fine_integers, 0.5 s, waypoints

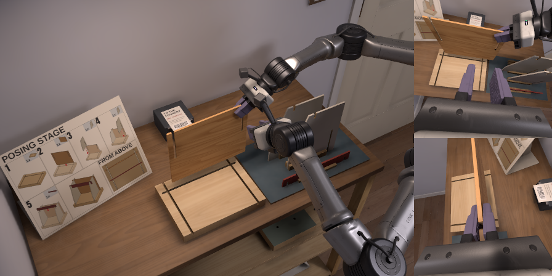R 596 254 276, 41 71 -58, 87 -49 0, 6. L 464 395 388, 71 -41 -58, -50 -87 0, 28. Base. Camera 112 1206 1293, 37 -58 -73, -85 -53 -1
59629,25405,27609,-21100,-12311,-10967,593,46384,39544,38830,25062,-6711,12994,2820,0,0,0

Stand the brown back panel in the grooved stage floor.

61049,29131,25258,-21060,-12236,-11021,10,46380,39584,38850,25053,-6713,12995,2820,4,-1,2
